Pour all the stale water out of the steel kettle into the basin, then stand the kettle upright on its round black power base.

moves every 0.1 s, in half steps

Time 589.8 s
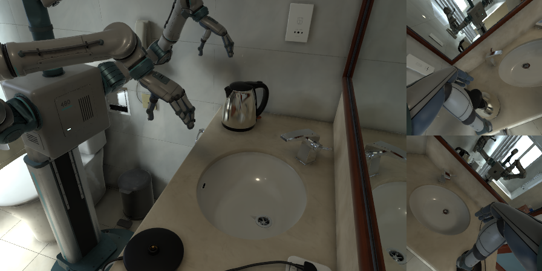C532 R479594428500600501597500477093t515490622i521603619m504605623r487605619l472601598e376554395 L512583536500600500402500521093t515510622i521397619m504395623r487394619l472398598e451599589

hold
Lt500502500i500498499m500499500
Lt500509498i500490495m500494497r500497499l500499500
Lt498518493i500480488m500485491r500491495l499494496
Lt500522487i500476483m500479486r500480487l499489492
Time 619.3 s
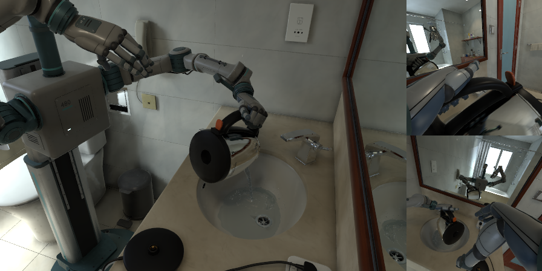C532 R458553415528589537592486463093t515490622i521603619m504605623r487605619l472601598e351562384 L530611437473575440437533570000t565405579i521469566m505473558r489475552l474471555e477595552

L519492514493498513500
L519494514493500513500
L519494512492500515500
L519496514492498515500l500500497
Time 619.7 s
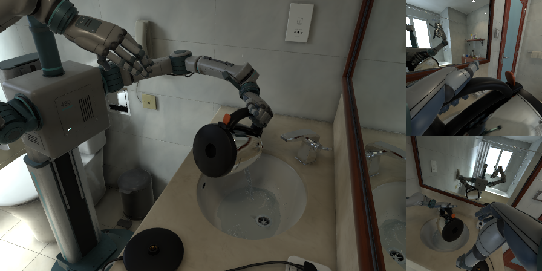C532 R458553415528589537592486463093t515490622i521603619m504605623r487605619l472601598e351562384 L534610439466568435433531568000t565405579i521469566m505473558r489475552l474471555e478598552

L521496514491498515500
L521496516491500515500
L517496514493500513500
L509496507495500510500
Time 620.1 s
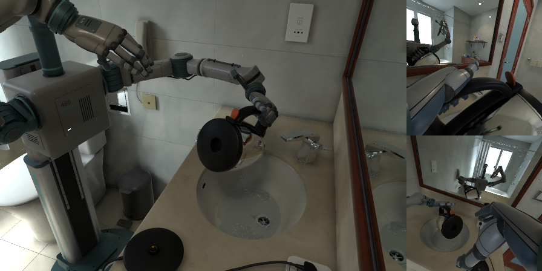C532 R458553415528589537592486463093t515490622i521603619m504605623r487605619l472601598e351562384 L538610442461561431430529565000t565405579i521469566m505473558r489475552l474472554e479601551

L502496502
hold
hold
hold
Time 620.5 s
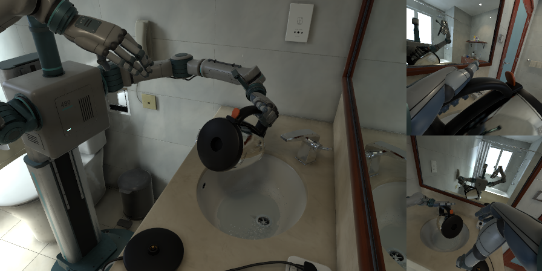C532 R458553415528589537592486463093t515490622i521603619m504605623r487605619l472601598e351562384 L538610442461560431430529565000t565405579i521469566m505473558r489475552l474472554e479601551

hold
hold
L500498500
hold
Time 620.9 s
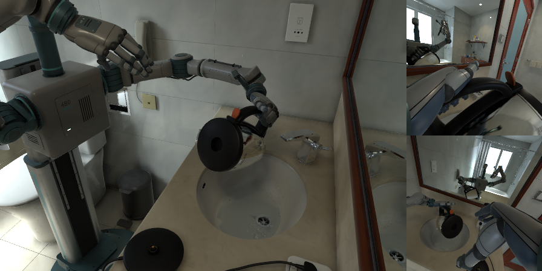C532 R458553415528589537592486463093t515490622i521603619m504605623r487605619l472601598e351562384 L538610442461560431430529565000t565405579i521469566m505473558r489475552l474472554e479601550

hold
L498496502
hold
hold
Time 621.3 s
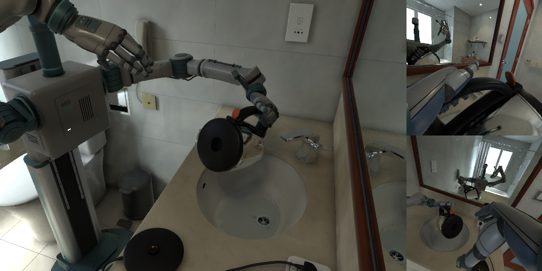C532 R458553415528589537592486464093t515490622i521603619m504605623r487605619l472601598e351562384 L538610442461560431430529565000t565405579i521469566m505473558r489475552l474472554e479601551

hold
hold
L489496493503502494500e500504500
L475498486508506485500
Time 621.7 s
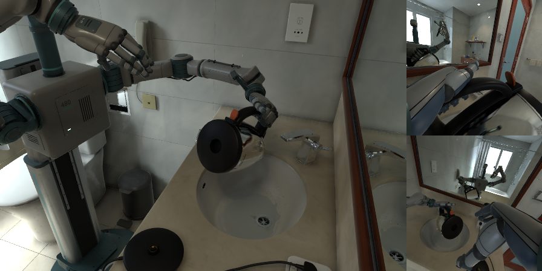C532 R458553415528589537592486464093t515490622i521603619m504605623r487605619l472601598e351562384 L536611441462563432432531567000t565405579i521469566m505473558r489475552l474472554e479601551

L464498478510510477500
L458496474511512473500
L452500473513512473500
L447502471513512471500
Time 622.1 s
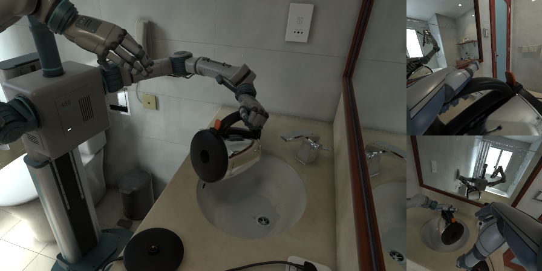C532 R458553415528589537592486464093t515490622i521603619m504605623r487605619l472601598e351562384 L528612435472576442446538575000t565405579i521469566m505473558r489475552l474472554e478599551

L447504471513512471500
L447502471515512471500
L448496473517508471500
L452492475517504471500e494466495
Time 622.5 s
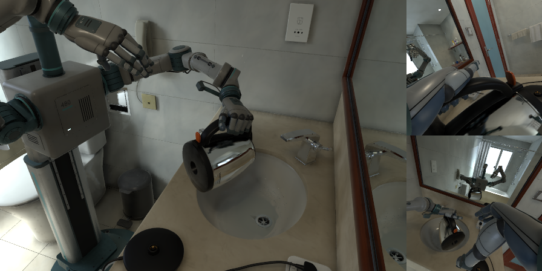C532 R458553415528589537592486464093t515490622i521603619m504605623r487605619l472601598e351562384 L517613429488587453461539583000t565405579i521469566m505473558r489475552l474472554e478593550

L454486477519502470500e495462487
L456482480519502470500e491452485
L458480482519502472500e490450483
L460484482519502472500e490454481
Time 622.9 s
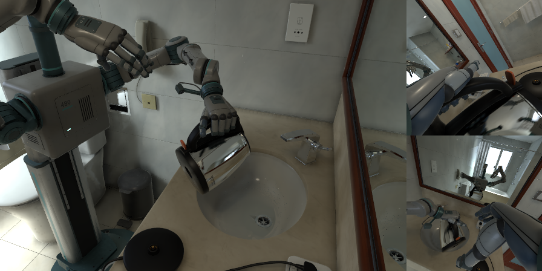C532 R458553415528589537592486464093t515490622i521603619m504605623r487605619l472601598e351562384 L509611425509593465471536589000t565405579i521469565m505473558r489475552l474472554e476584547

L465490485519502470500e490458479
L471494487519502468500r499498495e490464479
L473498485517504467500e490468477
L470500481515506469500
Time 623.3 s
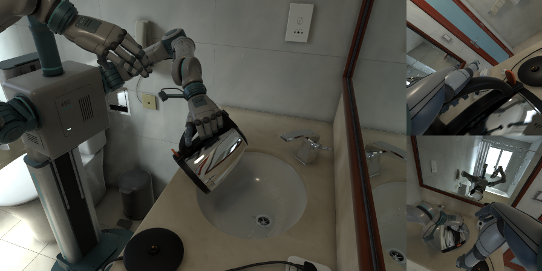C532 R458553415528589537592486464093t515490622i521603619m504605623r487605619l472601598e350561384 L504610421531592477481530594000t565405579i521469565m505473558r489475552l474472555e474576542

L464500476513508469500
L460504474513510467500
L457506472513510465500
L457506472511512467500
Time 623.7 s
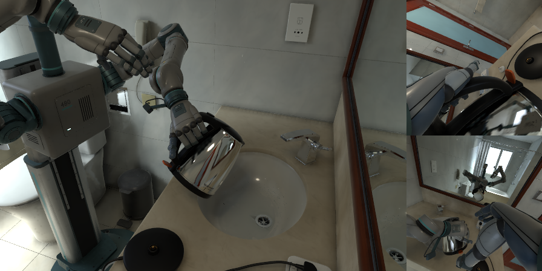C532 R458553415528589537592486464093t515490622i521603619m504605623r487605619l472601598e351561384 L496612415552583482495524597000t565405579i522469565m505473558r489475552l474472555e472570536

L453508467511514467500e492486461
L451510467511514467500e494490457
L449512465509516469500
L447510463507518469500
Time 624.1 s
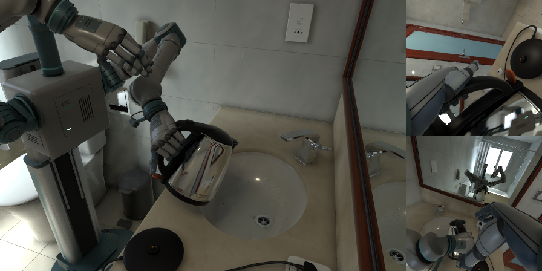C532 R458553415528589537592486464093t515490622i521603619m504605623r487605619l472601598e351561384 L486614407569570480511517598000t565404579i522469565m505473558r489475552l474472555e471568527

L443514462507518469500
L445514463507518469500
L443514462505522468500
L441514462505522470500
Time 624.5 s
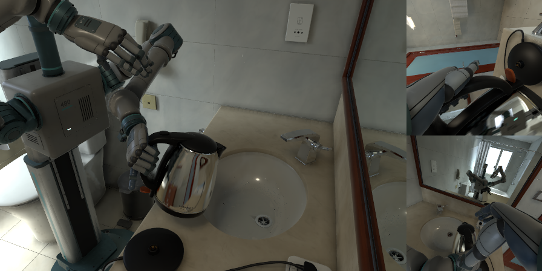C532 R458553415528589537592486463093t515490622i521603619m504605623r487605619l472601598e351561384 L475617398579554472529508595000t565404579i522469565m505473558r489475552l474472555e468566516

L438516458505524472500i500499494
L436516456504526474500e491514451
L432514453502528476500e490516453
L432514451502530478500e486512452
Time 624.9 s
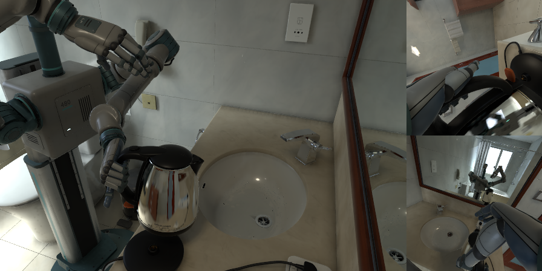C532 R458553415528589537592486463093t515490622i521603619m504605623r487605619l472601598e351562384 L461621387581540457547499588000t565404579i521469564m505473558r489475552l474472555e466569505

L438514454502530482500e486512456
L442518456501528486500e488516461
L459524468501520490500e493520469
L474528479501514494500e498522476
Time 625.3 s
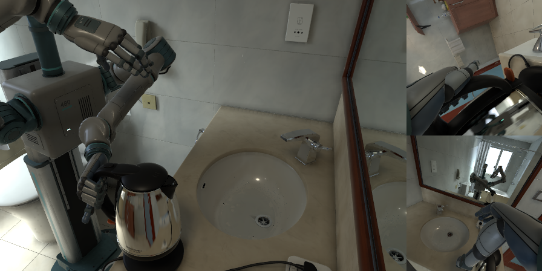C532 R458553414528589537592486463093t515490622i521603619m504605623r487605619l472601598e351562384 L450626378575534444562493578000t565404579i521469564m505473558r489475552l474472556e464573497

L489516493e499512488
Le498502496
L500498502
hold
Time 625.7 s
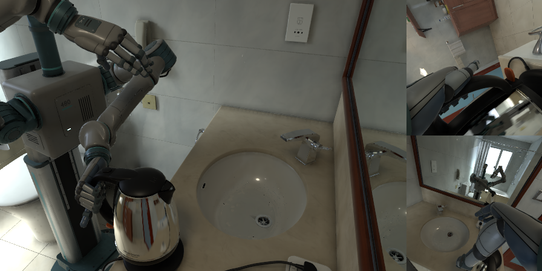C532 R458553415528589537592486464093t515490622i521603619m504605623r487605619l472601598e351561384 L449627377574534442563493577000t565404579i521469564m505473558r489475552l474472556e464575495

L500498502500500496500
hold
hold
hold
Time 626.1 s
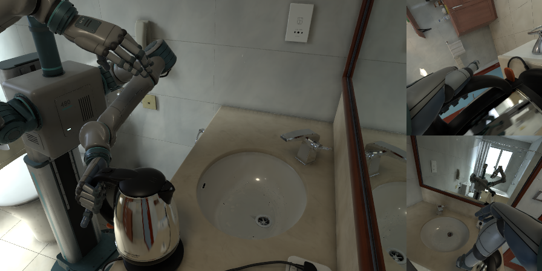C532 R458553415528589537592486463093t515490622i521603619m504605623r487605619l472601598e350561384 L449628377575533442563492577000t565404579i521469564m505473558r489475552l474472556e464575495

hold
L498496500500500496500
hold
hold
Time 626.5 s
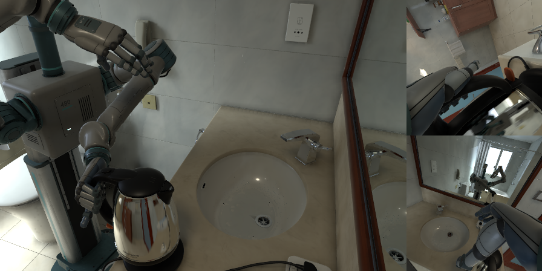C532 R458553415528589537592486463093t515490622i521603619m504605623r487605619l472601598e350561384 L449627377575533442563492577000t565404579i521469564m505473558r489475552l474472556e464574495

hold
L500498502
hold
hold
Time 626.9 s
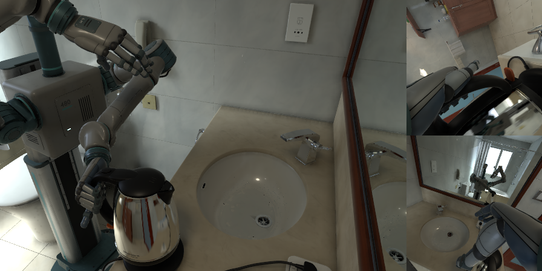C532 R458553415528589537592486463093t515490622i521603619m504605623r487605619l472601598e350561384 L449628377575533442563492577000t565404579i521469564m505473558r489475552l474472556e464575495

hold
hold
hold
hold
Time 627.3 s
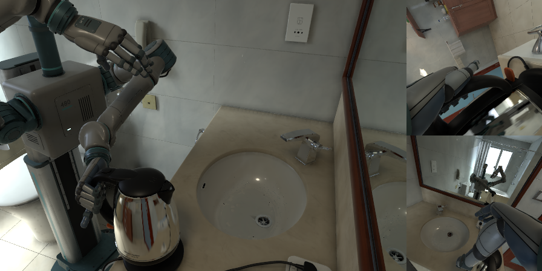C532 R458553415528589537592486463093t515490622i521603619m504605623r487605619l472601598e351561384 L449628377575533442563492577000t565404579i521469564m505473558r489475552l474472556e464575495

hold
hold
hold
hold
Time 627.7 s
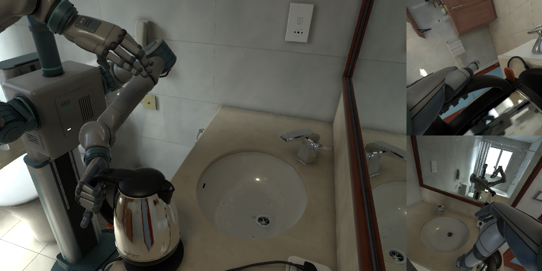C532 R458553415528589537592486463093t515490622i521603619m504605623r487605619l472601598e351561384 L449628377575533442563492577000t565404579i521469564m505473558r489475552l474472556e464575495

hold
hold
hold
hold
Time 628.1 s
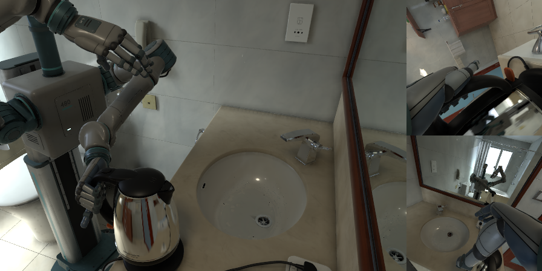C532 R458553415528589537592486463093t515490622i521603619m504605623r487605619l472601598e351561384 L449628377575533442563492577000t565404579i521469564m505473558r489475552l474472556e464575495

hold
hold
hold
hold
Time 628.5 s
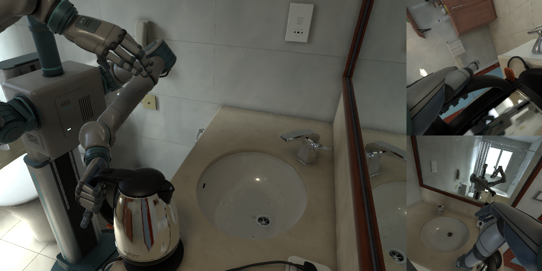C532 R458553415528589537592486463093t515490622i521603619m504605623r487605619l472601598e351561384 L449628377575533442563492577000t565404579i521469564m505473558r489475552l474472556e464575495

hold
hold
hold
hold
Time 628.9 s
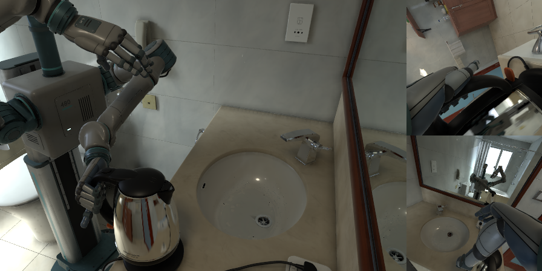C532 R458553415528589537592486463093t515490622i521603619m504605623r487605619l472601598e351561384 L449628377575533442563492577000t565404579i521469564m505473558r489475552l474472556e464575495

L504512504504500500500
L507526509508500503500
L507532509508500503500
L504530504506500501500
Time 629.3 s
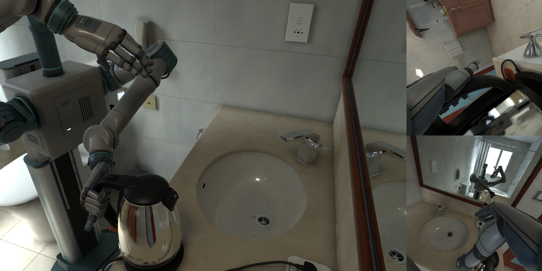C532 R458553415528589537592486463093t515490622i521603619m504605623r487605619l472601598e350561384 L450634378574538444563491577000t565404579i521469564m505473558r489475552l474472556e465576495

L502528502
L498522502
L498518502
L498514502
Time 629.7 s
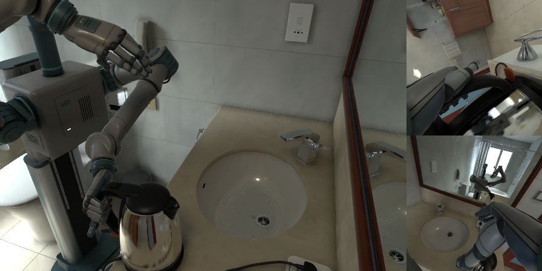C532 R458553415528589537592486463093t515490622i521603619m504605623r487605619l472601598e351561384 L450639378574538444563490577000t565404579i521469564m505473558r489475552l474472556e465579494

L500506502
hold
hold
hold
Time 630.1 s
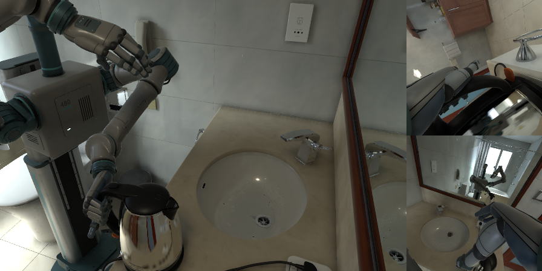C532 R458553415528589537592486464093t515490622i521603619m504605623r487605619l472601598e351561384 L450640379574538444563490577000t565404579i521469564m505473558r489475552l474472555e466580494

L500500500500500502500i500499500m500499501r500499502l499499502
Li500488525m500490530r500492530l499491522
Li501458543m500461553r499466552l495467538
Li502446539m500441549r498445550l493454534
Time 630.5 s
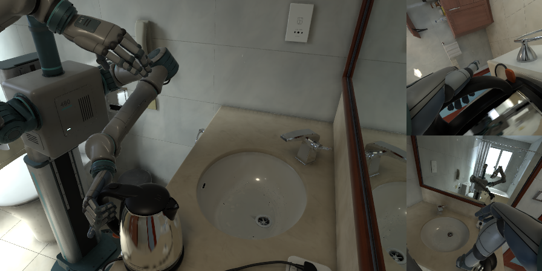C532 R457553415528589537592485464093t515490622i521603619m504605623r487605619l472601598e350561384 L450640379574538444563491577000t564404579i522445600m505452600r489457594l472453587e466581494

Lm500451526l495465518
Lm500473508r498469508l497480504
Li501492500m500487502r499486501
hold
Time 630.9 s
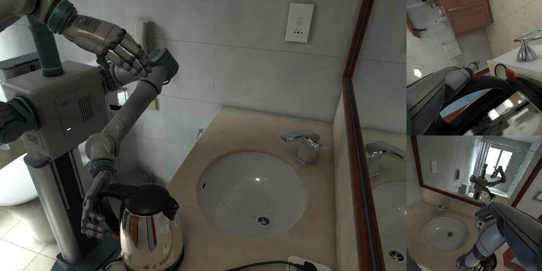C532 R458553415528589537592486464093t515490622i521603619m504605623r487605619l472601598e350561384 L450640379574538444563490577000t564405579i523412610m505410616r487415610l467424596e466581494

L492502503t500500501
L473500509m500498500
L452498516
L436496522
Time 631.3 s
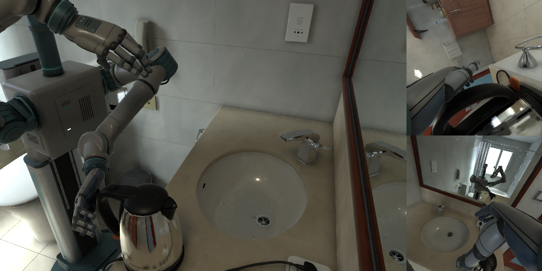C532 R458553415528589537592486464093t515490622i521603619m504605623r487605619l472601598e351561384 L443639381574538444563491577000t565405580i524411610m505407616r486413610l467424596e465580493

L425492525
L421486525
L429482523
L442478521t500500499
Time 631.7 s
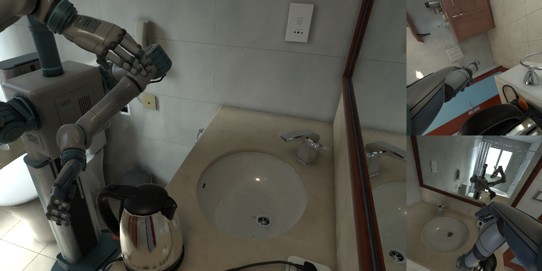C532 R458553415528589537592486464093t515490622i521603619m504605623r487605619l472601598e351561384 L427636386573538444563491577000t564404580i524411610m505407616r486413610l467424596e461577489

L458482514
L481490506
hold
hold
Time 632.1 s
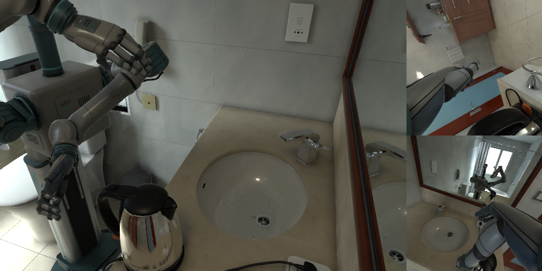C532 R458553415528589537592486464093t515490622i521603619m504605623r487605619l472601598e350561384 L423634387573538444563491577000t564404579i524411610m505407616r486413610l467424596e459574488

hold
hold
hold
L502500498
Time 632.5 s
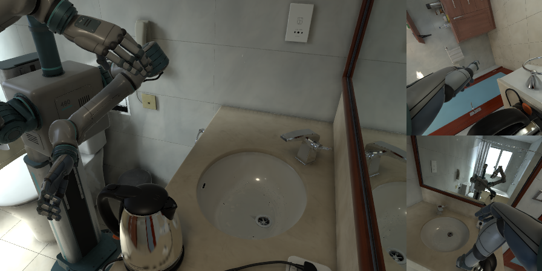C532 R458553415528589537592486464093t515490622i521603619m504605623r487605619l472601598e350561384 L423634387573538444563491577000t564405579i524411610m505407616r486413610l467424596e459574488

hold
hold
hold
hold
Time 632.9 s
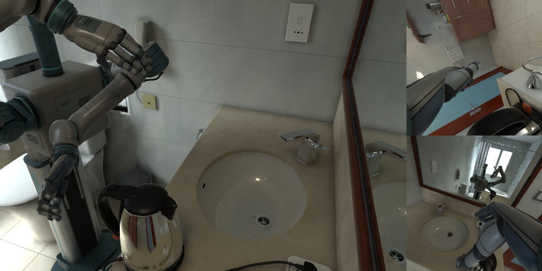C532 R458553415528589537592486464093t515490622i521603619m504605623r487605619l472601598e350561384 L423634387573538444563491577000t564405579i524411610m505407616r486413610l467424596e459574488

hold
hold
hold
hold
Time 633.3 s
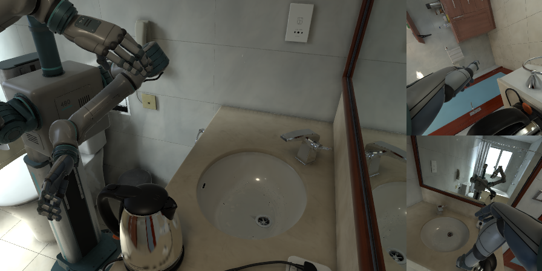C532 R458553415528589537592486464093t515490622i521603619m504605623r487605619l472601598e351561384 L423634387573538444563491577000t564405579i524411610m505407616r486413610l467424596e459574488

hold
hold
hold
hold
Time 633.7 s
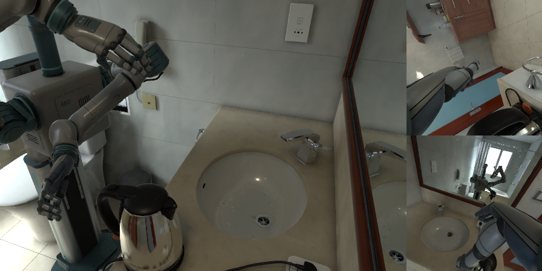C532 R458553415528589537592486464093t515490622i521603619m504605623r487605619l472601598e351561384 L423634387573538444563491577000t564405579i524411610m505407616r486413610l467424596e459574488

hold
hold
hold
hold
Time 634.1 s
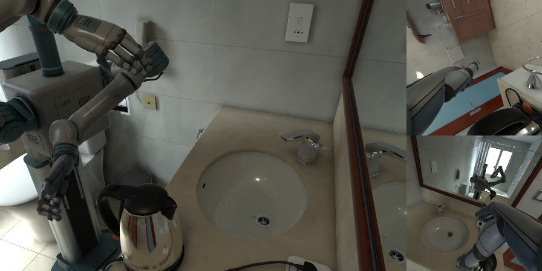C532 R458553415528589537592486464093t515490622i521603619m504605623r487605619l472601598e351561384 L423634387573538444563491577000t564405579i524411610m505407616r486413610l467424596e459574488

done
